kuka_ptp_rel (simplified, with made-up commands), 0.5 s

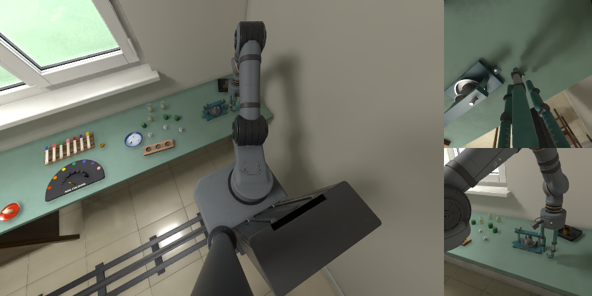R joints 25 0 50 100 -8 35 -40, 552 -228 42, 0 1 -100, 9 -100 -1, 39. Torso joints 768. Base. Camera -5 141 800, 39 -19 -90, -44 -90 0

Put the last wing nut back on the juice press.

PTP_REL {A1 -0.05, A2 0.14, A3 2.35, A4 -0.30, A5 0.72, A6 -2.41, A7 0.48}
